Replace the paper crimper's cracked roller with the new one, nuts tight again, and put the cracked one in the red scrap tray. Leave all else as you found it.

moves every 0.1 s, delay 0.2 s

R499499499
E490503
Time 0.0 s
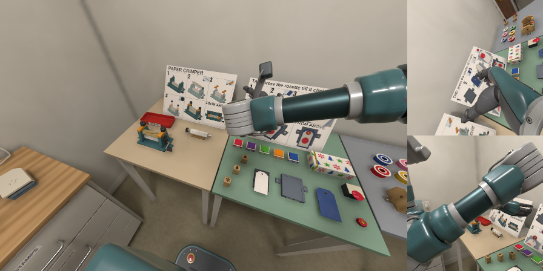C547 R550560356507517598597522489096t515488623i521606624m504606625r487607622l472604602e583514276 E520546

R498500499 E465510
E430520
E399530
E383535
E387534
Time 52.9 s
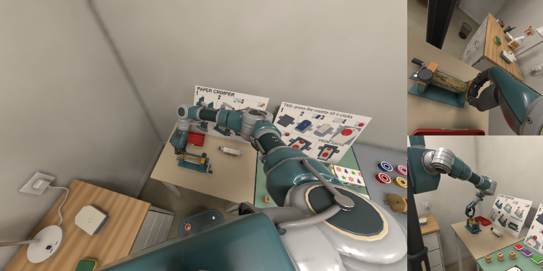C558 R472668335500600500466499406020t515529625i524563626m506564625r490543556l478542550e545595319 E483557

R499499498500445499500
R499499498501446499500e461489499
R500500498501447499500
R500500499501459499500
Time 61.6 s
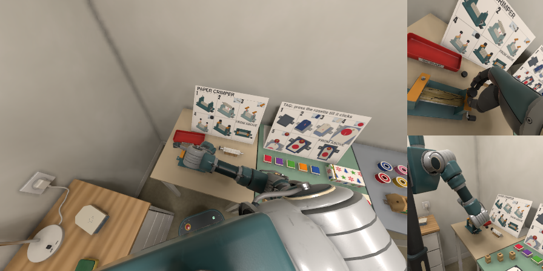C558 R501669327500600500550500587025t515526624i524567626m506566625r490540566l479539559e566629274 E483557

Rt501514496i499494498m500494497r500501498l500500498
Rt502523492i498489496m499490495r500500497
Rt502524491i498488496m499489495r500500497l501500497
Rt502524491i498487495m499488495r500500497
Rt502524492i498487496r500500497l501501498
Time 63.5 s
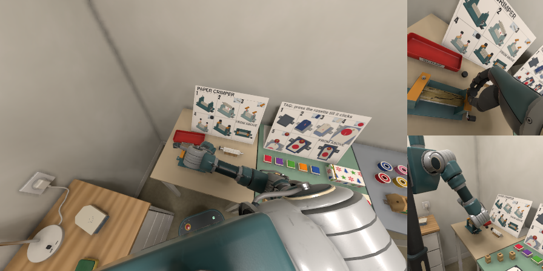C558 R501669327500600500542500591019t515530624i524564625m505563625r490542556l478542551e569627275 E483557

R499497498500441500500m501490497
R499497498500441500500
R499498498499445501500
R499498497499450501500
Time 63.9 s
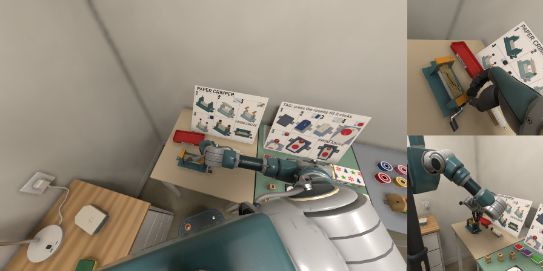C558 R501669328501600500474500597019t515529624i525563625m505563624r489543556l478542551e589611282 E483557

R499498497499455501500
R499498497499459501500
R499498497499462501500e494464533
R500498497499463501500e488466534
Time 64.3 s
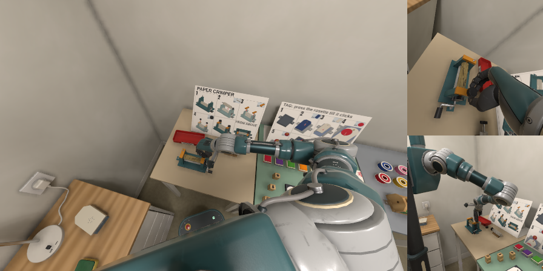C558 R500669327501600500416501554019t515529624i525563625m506563625r489543556l478542551e596595292 E483557

R500498498499464500500t505524491i497487496m499489495
R500498498500464500500
R500498498500461500500e482502514
R499498497499454500500t503520493i497487496m501491496
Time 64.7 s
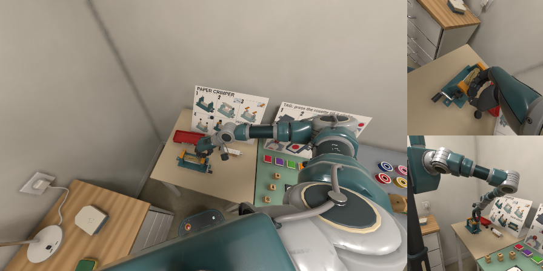C558 R501669327501600500400501498019t515530624i525564625m506563625r489543556l478542551e592583304 E483557

R499498497499446500500t503522492i497486495m501489495
R499498497499442500500t503523492i497485495m500488495e459507523
R500498497499441500500t502521493i498487496m500489496
R500498497500441499500t503524491i498486495m500489495
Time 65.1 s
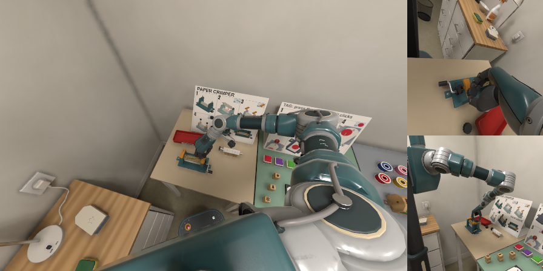C558 R500669327500600500420500440019t516530624i523564626m506564625r489543556l478542551e583586310 E483557

R501498498500441499500e453499520
R501498498500441499500t502525491
R501498498500442499500e458494515
R501498499500442499500
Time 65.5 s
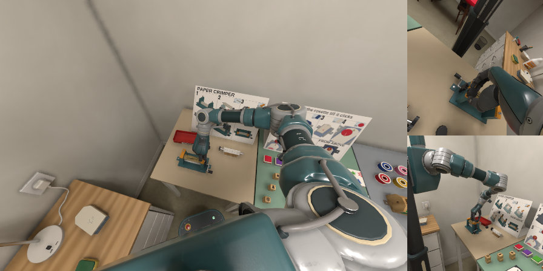C558 R500669327499600500489500401019t516529624i523563625m506563625r489543556l478542551e565587319 E483557

R501497499500442499500
R501497499500442499500e473489508
R501498499501448499500t501518494i499491497m500493497
R501498499501467499500t500505498i500497499m500498499
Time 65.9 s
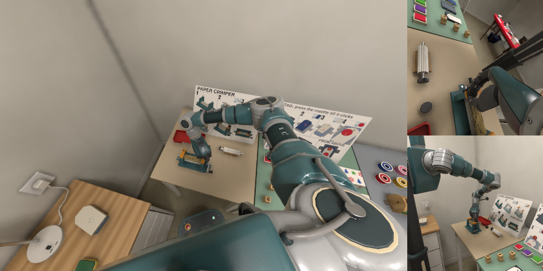C558 R501669327499600500556500417019t516529624i523563625m506563625r489543556l478542551e551585323 E483557

R501498499500486500500t500499500i500501500m500501500
R500498500500497500500i500502500m500502500
Rt501500500i500502500m500502500
Rt501500500i500503500m500503500
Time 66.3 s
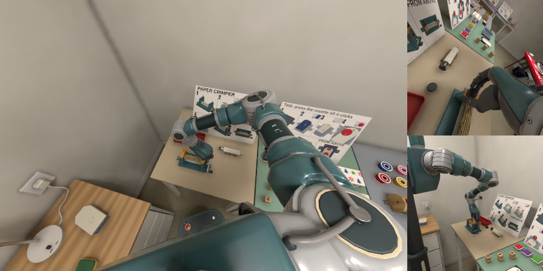C558 R501669327500600500593500463022t516527624i523563625m506563625r489543556l478542551e546582326 E483557

Rt500496500i500506500m500506500r500499502l500499501
Rr500498504l500499502
Rr501497505l501498505
R499500498t499500500m501502500r500499506l501499503
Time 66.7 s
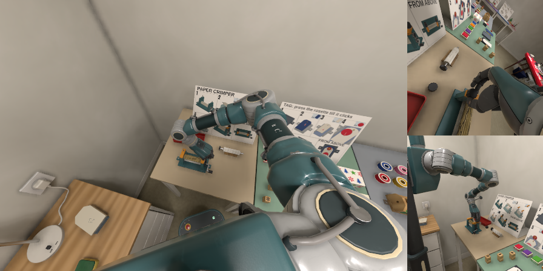C558 R501668327500600500593500464029t516524625i523568625m506567625r489543556l478542551e545581326 E483557

R499501498t500501500r500500504l501498503
Rt500501500r500501503l501499503
R499500498r500500502l501499504
Rr500500502l500500502
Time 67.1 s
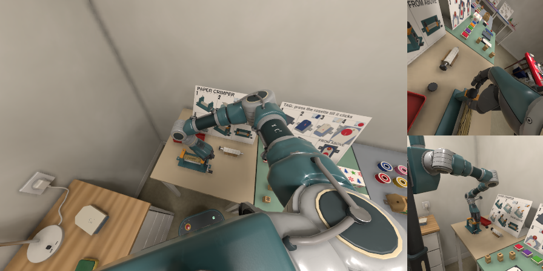C558 R501669327500600500593500464034t515522625i523571625m506571625r490541563l478540556e545582326 E483557

Rl500500501
Rr500499501
R500500499500514500500
R500500499500535500500
R500500499500551500500e518509494
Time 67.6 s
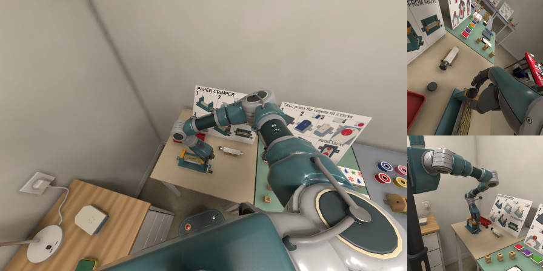C558 R501669327500600500593500464034t515522625i523571625m507571625r490541566l479539559e545582326 E483557

R500499499500557500500
R500499499500557500500
R500500498500557500500e535506490
R499499498501557500500
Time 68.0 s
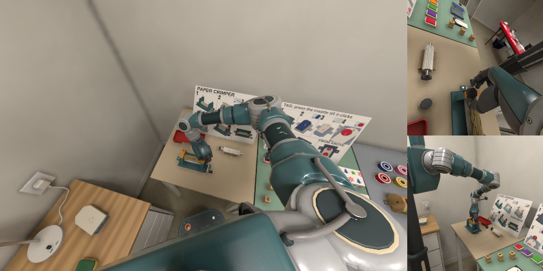C558 R501669327500600500565500424034t515522625i523571625m507571625r490540566l479539559e552585323 E483557

R499499499501557500500
R499499499500557501500e545501482
R499499499500557501500
R499499499501557501500
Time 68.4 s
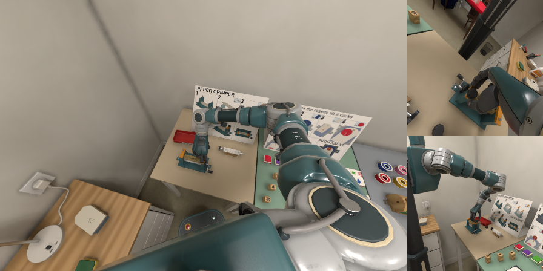C558 R501669327501600500481500402034t515522625i523571625m507571625r490540566l479539559e566587318 E483557

R500500498501557500500e543493476
R500499498501553501500
R499499498501545501500
R499499498501540501500
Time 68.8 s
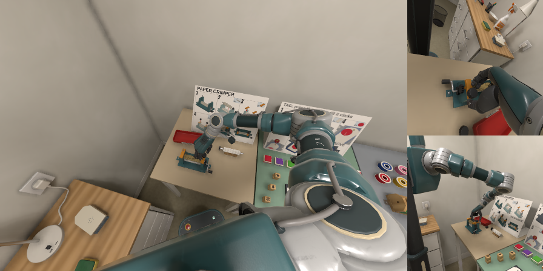C558 R500669327501600499417501444034t515522625i523571625m507571625r490540566l479539559e583586310 E483557

R498499498501537500500e518502483
R498499497500537501500e517515475
R498500497500537501500e514528468
R499500497501538500500e510535463
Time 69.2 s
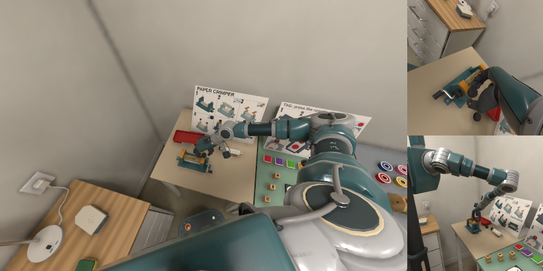C558 R500669327501600500400501500034t515522625i523571625m507571625r490540566l479539559e592584304 E483557

R499500498501540499500
R499499499501542500500
R498499500501547500500
R499500499501553500500
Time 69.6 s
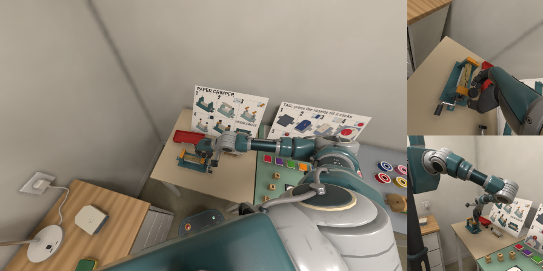C558 R500669327500600499414501550034t515522625i523571625m507571625r490540566l479539559e596596291 E483557

R499500499501557499500
R499500499501558499500t500502500i501499500m500499500
R498500499500557499500t500506500i501496500m500496500
R499500498500556499500i500496500e443539484
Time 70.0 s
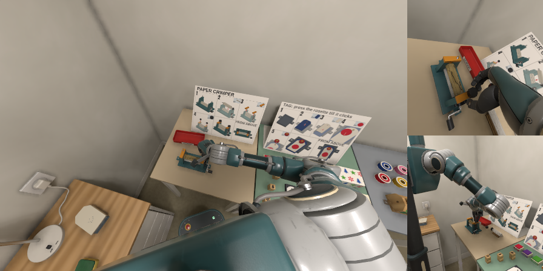C558 R500669327499600500466500594034t515522625i523571625m507571625r490540566l479539559e589613279 E483557

R499500498500539499500t500505500i500495500m500496500
Rt500500499i500495500m500496500
R500500498500500498500t500499500i500495500m500496500
R500500498500493499500t500503500i500499500m499500500
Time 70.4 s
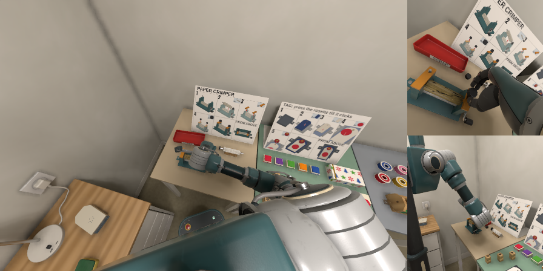C558 R501669328499600500536500593025t515527625i524567625m507567625r490540566l479539559e570628272 E483557

R499500498499477499500t501511498i499498499m499498499r500500498l500500499
R499500498499459500500t501517496i499494498m500495498r500500497l501500497
R500499499500447500500i499493498m500494498r500500497e554460519
R500499499500444500500t500515495i499492497m500493497r500500497l501501497
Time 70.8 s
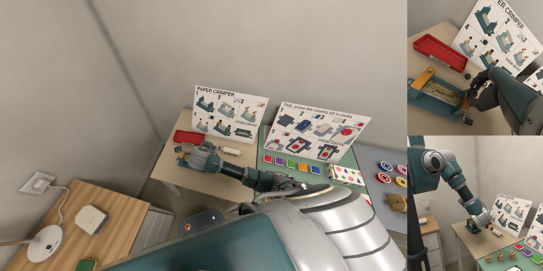C558 R501669327500600500526500596022t515529625i524565626m506566625r490540566l479539559e572627273 E483557

R499499499500443500500r500500497
R499499499499444501500r500500497l500500498
R499498498499447501500r500500497l500500498
R499498499499452501500
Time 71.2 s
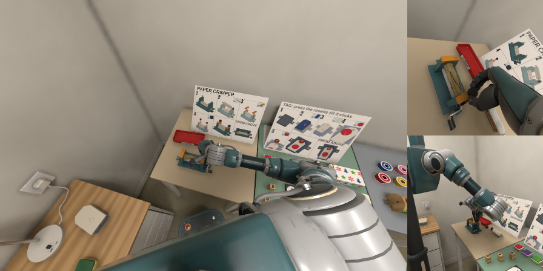C558 R500669327501600500463500593020t516530624i524564625m506565625r490540562l479540555e590611281 E483557

R499498499500456501500r500501498l500501498
R499498499500460502500e497463534
R499498499500462501500t501514496i499494499m500494498r500501498e491463536
R499498500500462500500t501512496i499495499l500501499
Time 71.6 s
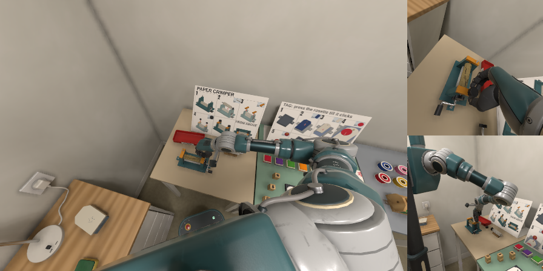C558 R500669327502600500411502546019t515530624i524564624m506565624r490540559l479540553e596595292 E483557

R499498499500461500500t501514496i499494499r500501499
R498498498499459501500t500515496i498493498l500501499
R498499498499455501500r499501499
R498499498499449500500r499501499e467507521
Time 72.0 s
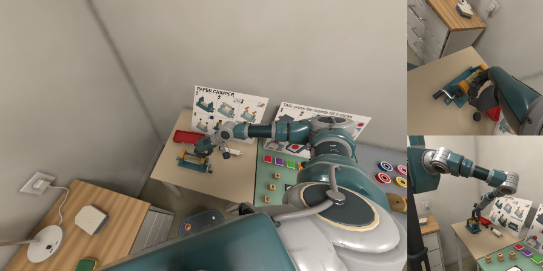C558 R501669327501600501401501487020t516530624i524564625m506565624r490541557l478541551e591585304 E483557

R498498498499445500500i499493498r500502499
R497498498499443500500
R498498497500443500500e454503523
R498498497500443499500
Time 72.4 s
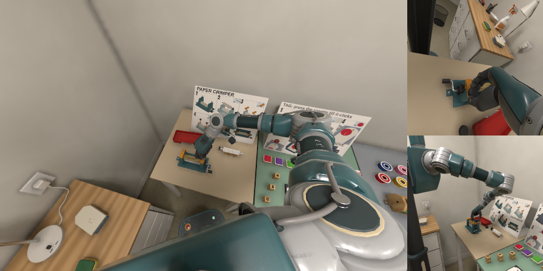C558 R500669327500600500430500428020t515530624i523564625m506565624r490543556l478542551e579588311 E483557

R498499497500443499500
R498499497500443499500e457497515
R498498496500443499500
R499498496500443499500
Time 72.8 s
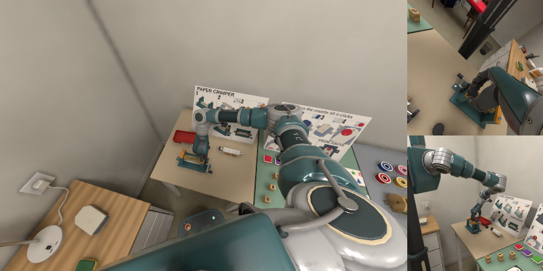C558 R500669327499600500501500400020t516530624i523564625m506565624r490543556l478542551e563588319 E483557

R499499496500443499500e471493508
R499499496500444499500t498516495e475490508
R499499497500456498500t499508498i500497499m500497499
R499499497500475499500t501500500i500500501m500501500
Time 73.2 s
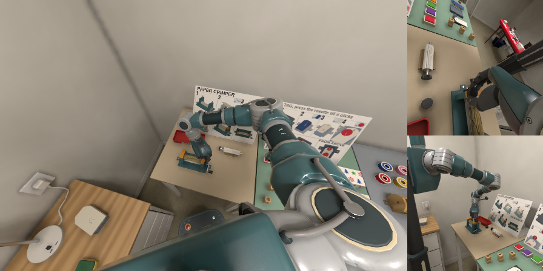C558 R501669327499600500564501423020t516529624i524564625m506565624r490543556l478542551e550585323 E483557

Rt500499500i500501500
R500499497t499498500i499501500m500502500
Rt499498500i500502499m500502500
Rt499498500i500503500m500503500
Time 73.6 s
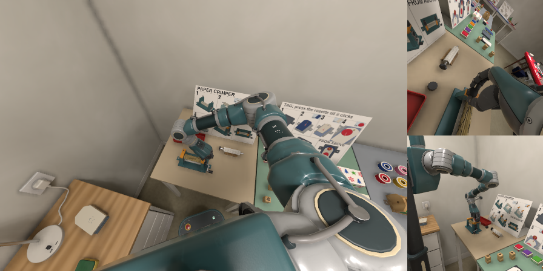C558 R501669327499600499593500463023t518528625i524565626m506566625r490543556l478542551e546583325 E483557

Rt498496499i500504500m500504500r500498504l500499503
Ri500504500
R500500499501503499500t499498500m500502501r500498507l501498506
R499500499501522499500r500500504l500499503
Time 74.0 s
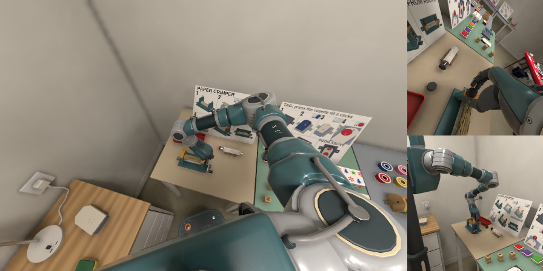C558 R501669327500600500593500463030t517524624i524569625m506569625r490543557l478541551e546583325 E483557

R499500499500542500500r500500503l500500503
R500500499500555501500r500500502l500500502
R501499499500557500500e527507492
R500499499500557500500r500500502
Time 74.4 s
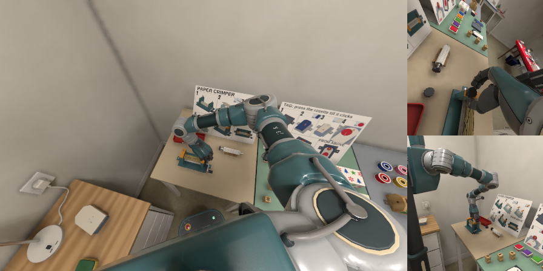C558 R501669327500600500579500439034t516522624i524571625m506571625r490541563l478540557e548585324 E483557

R499499499500557500500l501500501
R500500499500557501500r500499501e541504486
R500499499501557501500
R500499499501557500500l500499501
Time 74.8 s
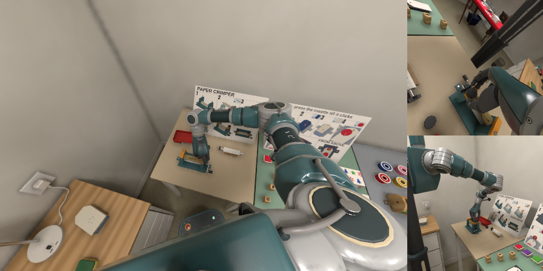C558 R500669327501600500522500403034t516522624i524571625m506571626r490541565l478540558e560588320 E483557

R499499498500558500500e546498477
R499500498500558501500
R499499499501556501500
R500499498501550501500e533491480
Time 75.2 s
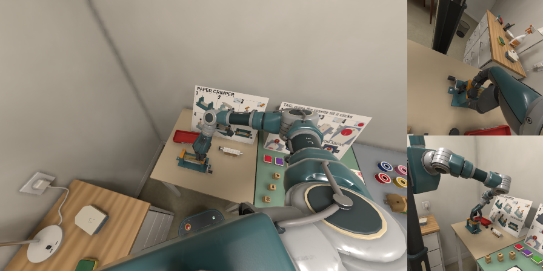C558 R500669327501600499438500421034t516522624i524571625m506571626r490540566l479539560e577588313 E483557

R499499498501544501500
R499500497501540500500e520497484
R498500497501538500500e518510477
R498499497501538501500e515523469
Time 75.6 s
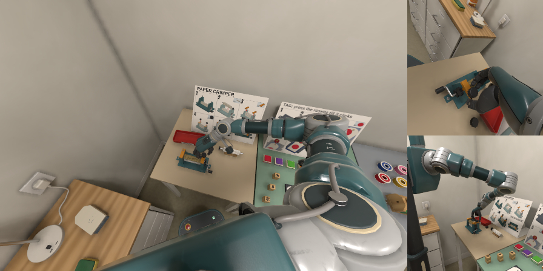C558 R500669327501600499402501481034t516522624i524571625m506571626r490540566l479539560e590585305 E483557

R498499497501538501500e511534462
R499499498501541500500
R499500499501543500500e498538464
R498499500501547500500
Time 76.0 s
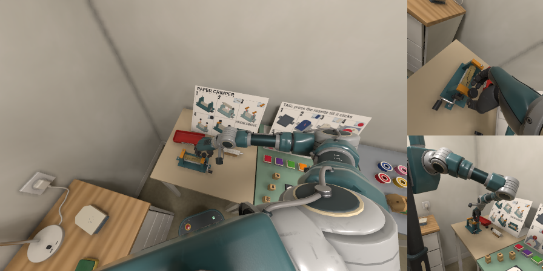C558 R500669327500600499406500533034t516522624i524571625m506571626r490540566l479539560e596593294 E483557

R498500499501552499500
R499499499501556499500
R499500499501558499500e457548472
R499500499501558499500t499505500i500496500m500495500
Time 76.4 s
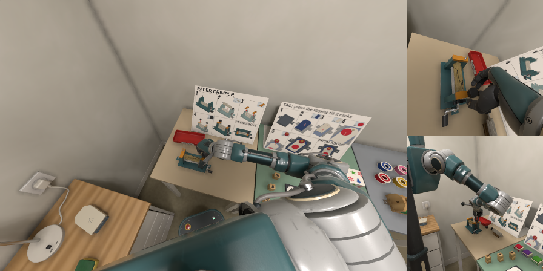C558 R500669327499600499437500577034t516522624i524571625m506571626r490540566l479539560e592609280 E483557

R499500499500558499500
R499500498500545499500t500505500i500496500m500494500e450528487
R499500497500523499500t500505500i500496500m500494500
R500500498500504498500t500505500i500496500m500499500
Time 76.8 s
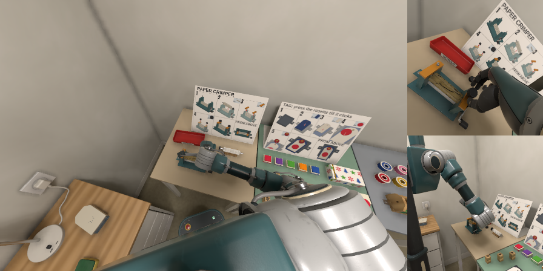C558 R501669328499600500521500598027t515526624i524568625m506567626r490540566l479539560e573627270 E483557

R500500498500495499500t500499500i500495500
R499500498500483499500t500505498i499499499m500496498
R499500499500465500500t500512496i499496498m500492497r500501498l500501498
R499499498500450500500t501517495i499494498m500490497r500500497l501500497e553465518
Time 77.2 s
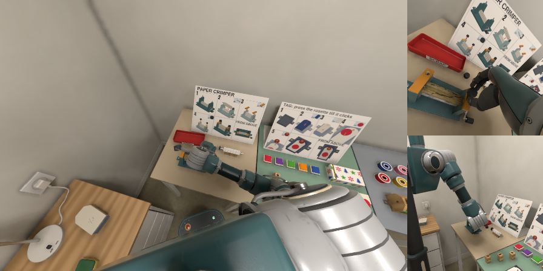C558 R501669327500600500537500593023t515527625i524565626m506566626r490540566l479539560e568630269 E483557

R499499498500444500500t501514496m500492497l501501497
R499499499499443500500t500515496i499493498m500492497r500500497l501501497
R498498498499443501500t500516496i499492498m500491497r500500497
R498499498499446501500l500500498
